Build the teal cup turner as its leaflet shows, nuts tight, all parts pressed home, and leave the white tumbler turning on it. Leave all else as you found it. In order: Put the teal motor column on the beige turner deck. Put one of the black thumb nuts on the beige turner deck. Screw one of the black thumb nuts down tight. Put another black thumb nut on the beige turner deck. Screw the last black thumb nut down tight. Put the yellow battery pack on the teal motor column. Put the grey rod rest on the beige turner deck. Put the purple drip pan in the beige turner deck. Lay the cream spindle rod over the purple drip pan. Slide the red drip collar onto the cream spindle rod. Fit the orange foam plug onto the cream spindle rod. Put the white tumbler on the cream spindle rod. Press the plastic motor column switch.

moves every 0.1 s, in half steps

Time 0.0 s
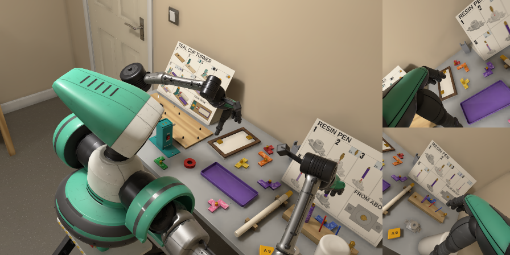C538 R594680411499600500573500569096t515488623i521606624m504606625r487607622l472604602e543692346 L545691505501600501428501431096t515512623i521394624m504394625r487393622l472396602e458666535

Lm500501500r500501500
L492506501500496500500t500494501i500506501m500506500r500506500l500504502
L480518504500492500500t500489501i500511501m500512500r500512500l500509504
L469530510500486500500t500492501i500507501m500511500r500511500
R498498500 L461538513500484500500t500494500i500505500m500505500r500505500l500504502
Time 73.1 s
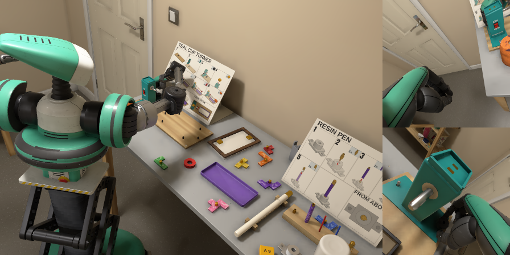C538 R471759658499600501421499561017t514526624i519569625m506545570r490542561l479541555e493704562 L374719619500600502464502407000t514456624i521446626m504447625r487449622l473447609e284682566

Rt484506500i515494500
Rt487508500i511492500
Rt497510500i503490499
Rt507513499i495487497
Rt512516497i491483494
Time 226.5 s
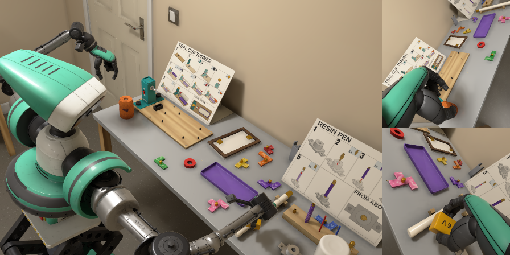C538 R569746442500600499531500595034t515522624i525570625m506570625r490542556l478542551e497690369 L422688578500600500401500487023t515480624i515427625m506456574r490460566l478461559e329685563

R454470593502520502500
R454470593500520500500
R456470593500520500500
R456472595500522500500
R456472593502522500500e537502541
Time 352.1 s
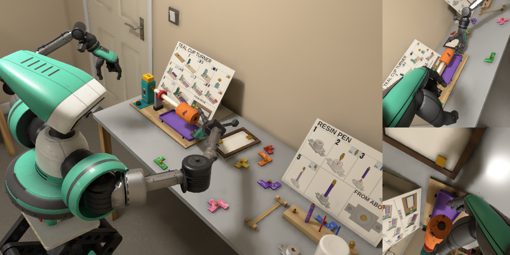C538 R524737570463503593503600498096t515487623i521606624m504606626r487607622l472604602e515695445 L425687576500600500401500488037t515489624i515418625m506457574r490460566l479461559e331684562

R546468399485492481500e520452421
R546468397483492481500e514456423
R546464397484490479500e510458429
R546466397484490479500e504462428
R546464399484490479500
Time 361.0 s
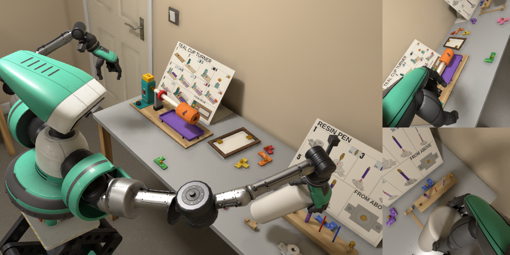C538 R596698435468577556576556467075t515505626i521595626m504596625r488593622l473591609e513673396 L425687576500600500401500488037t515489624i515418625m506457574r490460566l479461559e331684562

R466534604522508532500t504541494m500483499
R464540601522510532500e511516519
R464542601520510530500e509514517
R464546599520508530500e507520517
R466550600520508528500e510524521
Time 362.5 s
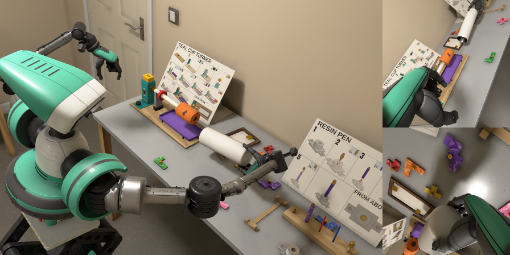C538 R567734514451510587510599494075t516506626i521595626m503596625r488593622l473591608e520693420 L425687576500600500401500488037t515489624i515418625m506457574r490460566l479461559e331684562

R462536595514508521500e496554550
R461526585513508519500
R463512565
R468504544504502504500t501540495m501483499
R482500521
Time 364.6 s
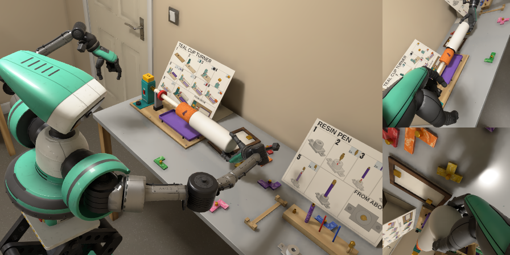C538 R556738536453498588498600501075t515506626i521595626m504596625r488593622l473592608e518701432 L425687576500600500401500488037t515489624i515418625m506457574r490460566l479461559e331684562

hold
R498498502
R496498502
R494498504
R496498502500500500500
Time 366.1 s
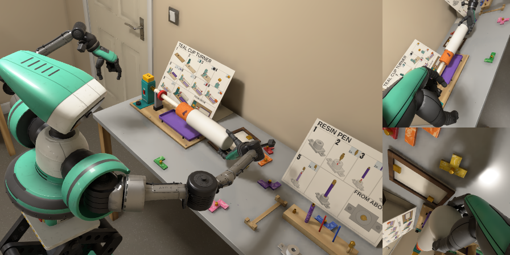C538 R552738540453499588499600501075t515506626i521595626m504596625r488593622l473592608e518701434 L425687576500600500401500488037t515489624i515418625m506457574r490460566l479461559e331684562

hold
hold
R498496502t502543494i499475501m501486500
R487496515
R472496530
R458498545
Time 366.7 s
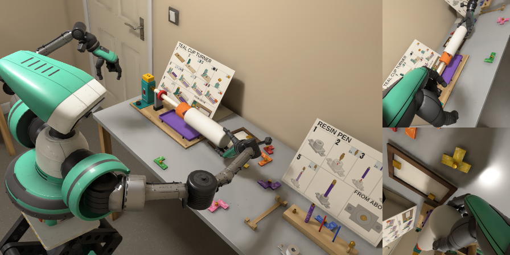C538 R549738544453499588499600501075t515507626i521596626m504597625r488593622l473592608e518701435 L425687576500600500401500488037t515489624i515418625m506457574r490460566l479461559e331684562

R454498552
R449496556
R451496556
R451496558
R449496558
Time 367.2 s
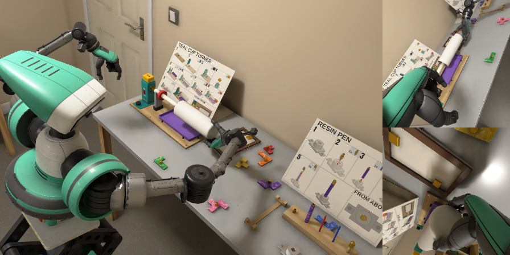C538 R536738559453499588499600501075t515507626i521596626m504597625r488593622l473592608e516702442 L425687576500600500401500488037t515489624i515418625m506457574r490460566l479461559e331684562

R449496558
R449496556
R449496556
R452496554
R460496545r500494500
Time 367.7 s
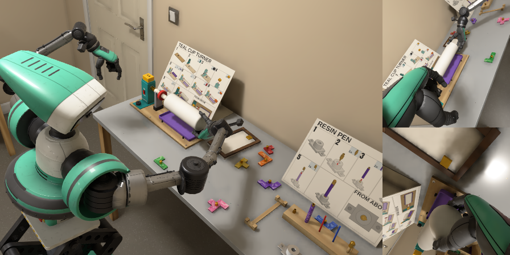C538 R523738573453499588499600501075t515507626i521597626m504597625r488593622l473592608e512703451 L425687576500600500401500488037t515489624i515418625m506457574r490460566l479461559e331684562

R469496534
R483496517
R494496506
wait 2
R498496500
R496496502
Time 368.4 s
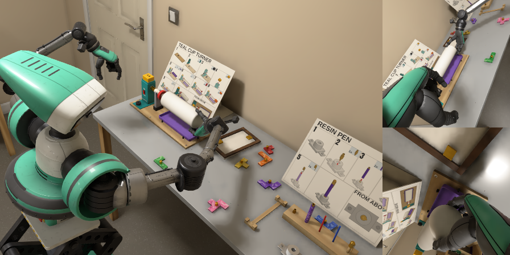C538 R521738576453499588499600501075t515507626i521597626m504597625r487592622l473592608e510703455 L425687576500600500401500488037t515489624i515418625m506457574r490460566l479461559e331684562

R494496506
R491496507
R489496509
R489496509
R491496509
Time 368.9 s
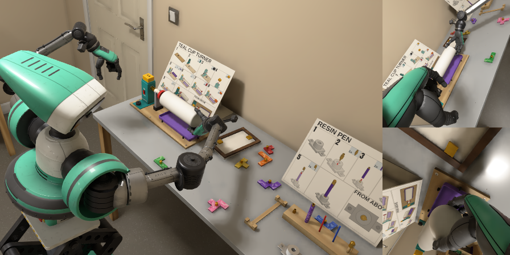C538 R519738578453499588499600501075t515507626i521597626m504597625r487592622l473592608e510703456 L425687576500600500401500488037t515489624i515418625m506457574r490460566l479461559e331684562

R489496509
R485496511
R483496515
R481496517
R478496518
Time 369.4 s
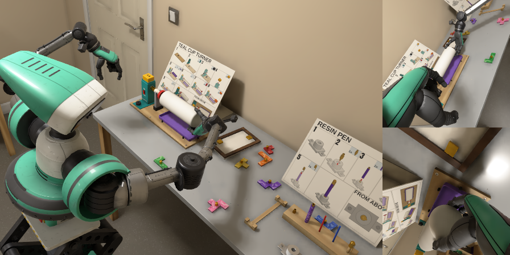C538 R519738578454499589499600501075t515507626i521597626m504597625r487592622l473592608e509703457 L425687576500600500401500488037t515489624i515418625m506457574r490460566l479461559e331684562

R476496522
R474496524
R472494526
R470494526
hold
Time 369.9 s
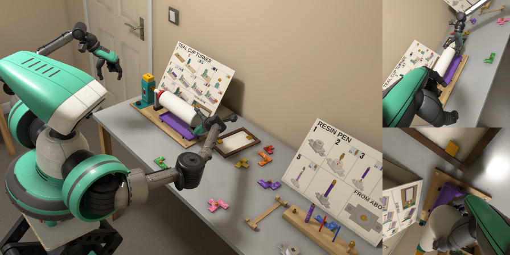C538 R519738579454499589499600501075t515507626i522597626m504597625r487592622l473592608e509703458 L425687575500600500401500488037t515489624i515418625m506457574r490460566l479461559e331684562

hold
R472496524
R474496520
R476496518
R479496516
R481496515
R483496513
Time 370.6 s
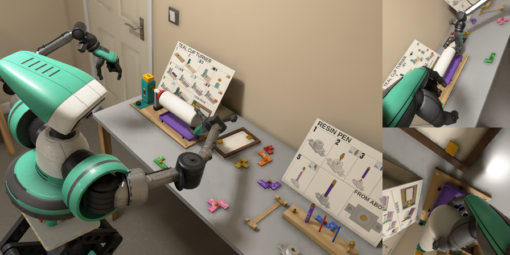C538 R519738579454499589499600501075t515507626i522597626m504597625r487592622l473592608e509703457 L425687576500600500401500488037t515489624i515418625m506457574r490460566l479461559e331684562

R485496509
R487496507
R490496505502498502500
R492496503
R494496502
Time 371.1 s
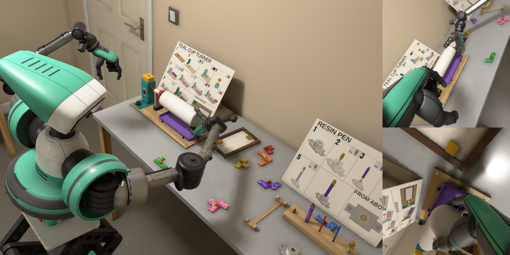C538 R519738578453499588499600501075t515507626i522597626m504597625r487592622l473592608e509703457 L425687576500600500401500488037t515489624i515418625m506457574r490460566l479461559e331684562

R496496498
R498496496
R502496494
R505496490
R498496498 B500500500
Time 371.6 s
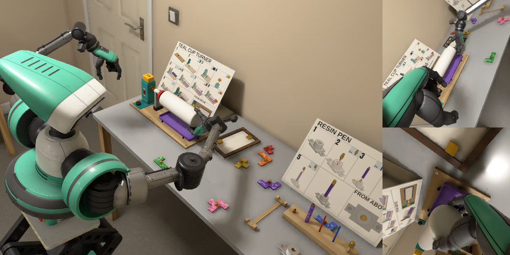C538 R519738578453499588499600501075t515507626i522597626m504597625r487592622l473592608e510703456 L424687577500600500401500488037t515489624i515418625m506457574r490460566l479461559e331684562

hold
R498496498
hold
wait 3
Lt507496501i500495500m500500502
Lt533479498i502481498m499499517r500501508l500500502
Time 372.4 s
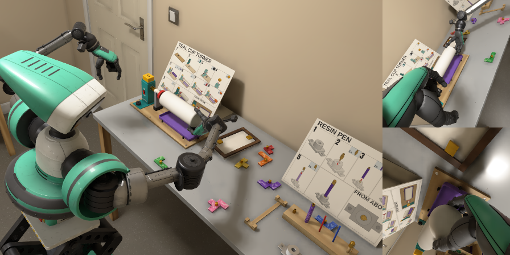C538 R519738578453499588499600501075t515507626i522597626m504598625r487592622l473592608e509703457 L424687576500600500401500488036t516488624i515417625m506457574r490460566l479461559e331684562

Lt552456484i506460489m497467547r498488538l500500516
Lt546437466i509451478m498414541r493444553l492474542
Lt514431455i509464479m499396507r493401524l481431533
Lt488448464m501425480r495411492l481420506
Lt485474483i503493493m501479488r499461485l489451491
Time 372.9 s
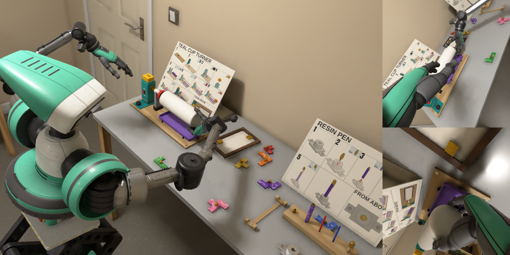C538 R519738578453499588499600501075t515507626i522597626m504598625r487592622l473592608e509703457 L424687576500600500401500488033t568406580i525362603m504355610r483370611l462400601e331684562

Lt491493497i500500501m500499499r500491493l499487493
Lt498508507i493524518m499524513r501511508l500499500
Lt492523512i490557528m499573511r503552515l503523511
Lt482536510i493579520m501592481r506589490l511561502
Lt469544499i498563506m503572456r506579457l516572474
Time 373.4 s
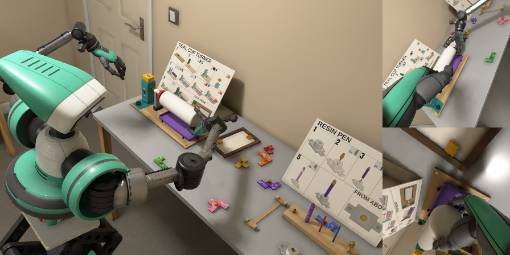C538 R519738578453499588499600501075t515507626i522597626m504598625r487592622l473592608e509703457 L424687576500600500401500488000t550419588i516413628m504426619r489419618l466414604e331684562

Lt473535494i501533498r500541450l512548458
Lt481521494i500509498r501509470l507515469
Lt493508498i500503499m500502493l503501489
Rt502540494i499475501m500485499 Lt497502498i500504499m500500494r501500496l501500495
R498498498502500500500t501519500i499488502m500493500r500498500l500501500 L501508508502494496500t498502498i500504499
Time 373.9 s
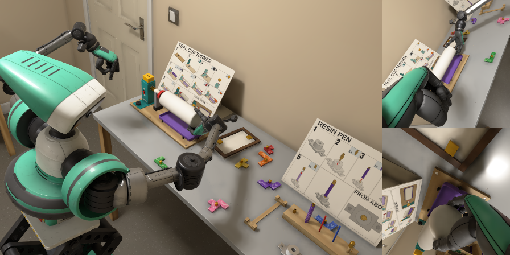C538 R519738578453499588499600501075t515507626i522597626m504598625r487592622l473592608e509703457 L424687576500600500401500488000t523454582i517449625m506457576r490460567l478462563e331684562

Rt500499500i500500501m500500501r500501500 L506522523507486491500
R509498487i500501500m500501500 L511540541513476483500
R524498470500500500500t500499500i500500501m500501500r500502500l500501499 L515556557518468475500
R536496449500496496500t500499501i500499501m500501500r500502500l500502499 L519568568520462472500
R539490433501490490500t500498500i500501500m500502500r500503500l500503499 L520572572522460470500
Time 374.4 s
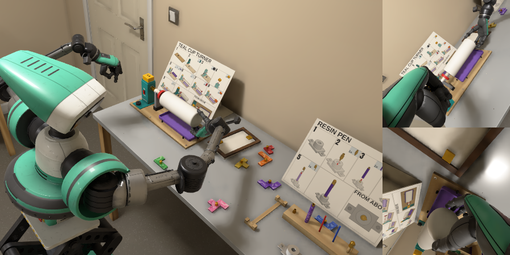C538 R522738575453499588500600501081t516505626i522600626m504600626r487594622l473593607e512703452 L427697587512599511406515470000t521456580i517452625m506456574r490460566l478462560e325692558

R532480422504480478500t500496500r500504500l500502500 L520572572525458468500
R517466417505468466500t500493499i500502500m500502500r500508500l500506497 L520572574525458468500
R503458418505460458500t500491498i499503499l500506497e523466438 L520572572525458468500
R498456422503458456500t500493498i499503499r501504500 L521572568522460470500
R498460424503458456500t500495499 L521570566522460470500
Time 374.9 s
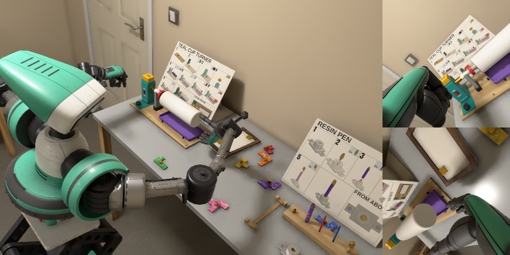C538 R527731554434510575524597508091t515496625i521601626m504602626r487603622l472601604e518698436 L433715607528588538430546446000t521456580i517452625m506456574r490460566l478462560e321698554

R498460424505460456500t500496499 L521570566524460470500
R496458423505460456500 L523570566524462470500
R496454421503458456500 L525570566524462472500
R496454419504456454500 L527568562522466474500e594482558
R497454417506456454500 L532560551516476481500e589502547
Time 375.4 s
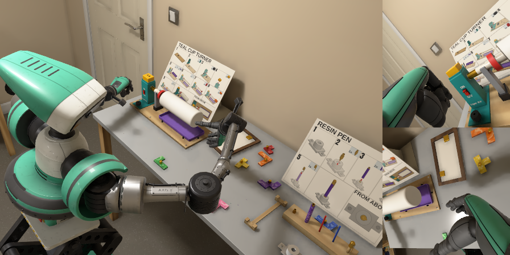C538 R526720531421540547556578529096t515491624i521603625m504602626r488603622l472602604e520691421 L440733627531569566467573440000t521456580i517452625m506456574r490460566l478462560e336692566

R493454417506456454500 L531554539509486489500e574512534
R491450415504456454500 L528538528e556508523
R491454415504456454500 L521530520e541504515
R493452417504456454500 L511514509
R493454417504454454500
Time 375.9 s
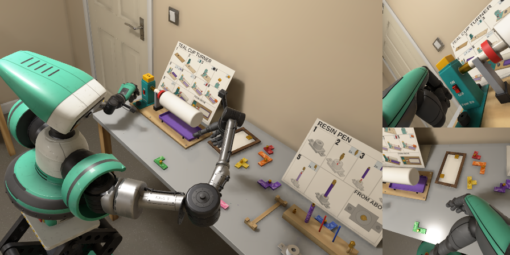C538 R525709508431569520566550556096t515491624i521603625m504602626r488603622l472602604e518686405 L446743634531564570474577441000t521456580i517452625m506456574r490460566l478462560e349694572

R491454417506456454500
R489454415506456454500
R489456413504456454500e473490434
R489456415504456454500
R489456415503456456500
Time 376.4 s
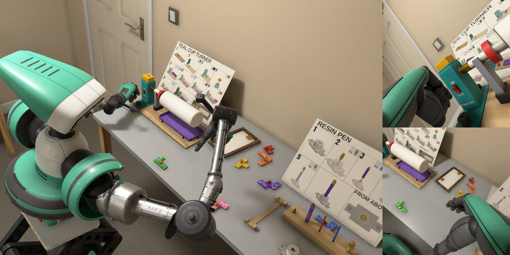C538 R524698486461592503553520582096t515491624i521603625m504602626r488603622l472602604e512684389 L446743634531564570474577441000t521456580i517452625m506456574r490460566l478462560e349694572

R489458415503456456500
R489460417503458456500
R488462425503462460500
R491470441502472470500
R495480459502480480500
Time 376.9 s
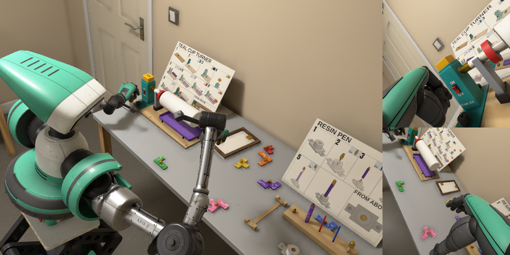C538 R523689466496600499527502596096t515491624i521603625m504602626r488603622l472602604e503686374 L446743634530564570474577441000t521456580i517452625m506456574r490460566l478462560e349694572

R497492482
hold
hold
hold
hold
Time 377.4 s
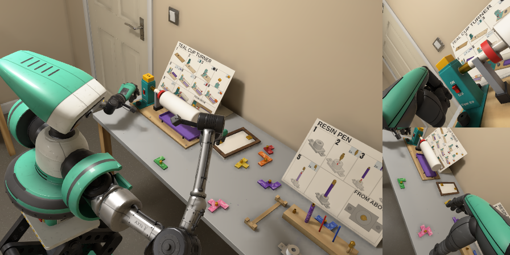C538 R523688463500600500522500597096t515491624i521603625m504602626r488603622l472602604e502686372 L446743634530564570474576441000t521456580i517452625m506456574r490460566l478462560e349694572

hold
R500500498
hold
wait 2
L502498502
L506498506
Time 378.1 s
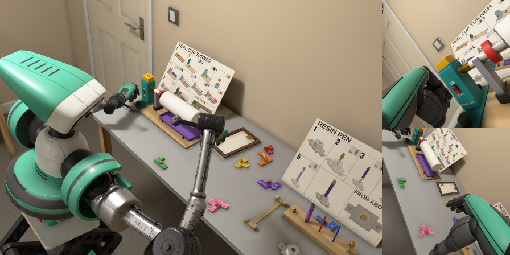C538 R523688463500600500523501597096t515491624i521603625m504602626r488603622l472602604e502686372 L446743634530564570474577441000t521456580i517452625m506456574r490460566l478462560e349694572

L507498509
L507498509
L507496509502500500500
L507494509
L507496509
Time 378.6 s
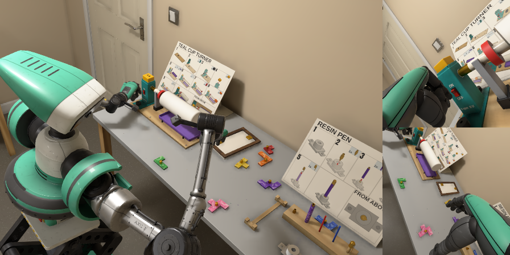C538 R523688463500600500523501597096t515491624i521603625m504602626r488603622l472602604e502686372 L448742637530564571474577442000t521456580i517452625m506456574r490460566l478462560e351694573

L507496509
L507498509
L507498509
L507498509
L509498507
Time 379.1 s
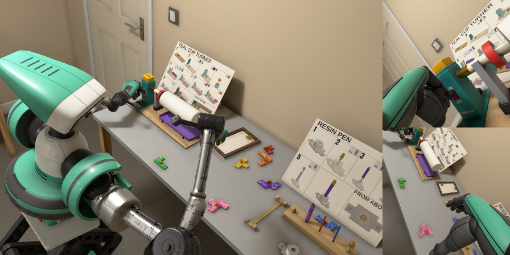C538 R523688463500600500522500597096t515491624i521603625m504602626r488603622l472602604e502686372 L450742639530564571474577442000t521456580i517453624m506456574r490460566l478462560e353694573

L509500507
L509500509
R502500500 L511500509
R502500502 L500502498i499495502
hold
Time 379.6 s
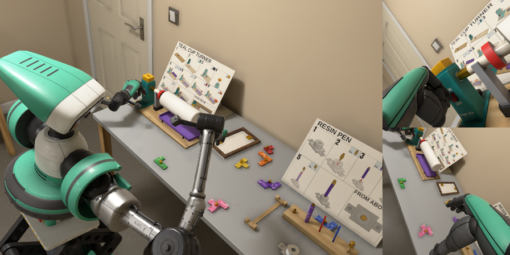C538 R523688463500600500523500597096t515491624i521603625m504602626r488603622l472602604e502686372 L450742639530564571474577442000t521456580i518454624m506456574r490460566l478462560e354694574

Li499493502
hold
hold
hold
hold
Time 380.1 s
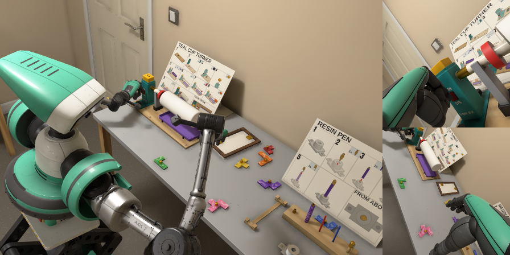C538 R523688463500600500523500597096t515491624i521603625m504602626r488603622l472602604e502686372 L450742639530564571474577442000t521456580i518455624m506456574r490460566l478462560e354694574

hold
Li499493502
hold
hold
Li499492502
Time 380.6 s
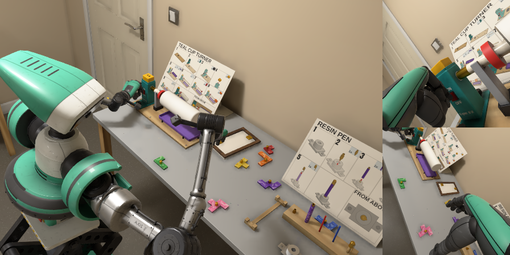C538 R523688463500600500522500597096t515491624i521603625m504602626r488603622l472602604e502686372 L450742639530564571474577442000t521456580i518455624m506456574r490460566l478462560e354694574

hold
hold
Li498491503
hold
hold
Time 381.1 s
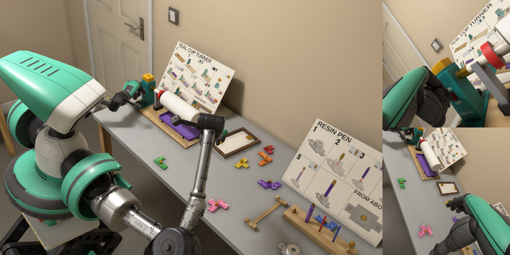C538 R523688463500600500523500597096t515491624i521603625m504602626r488603622l472602604e502686372 L450742639530564571474577442000t521456580i517454624m506456574r490460566l478462560e354694574

Li498490503
hold
hold
hold
L487490489
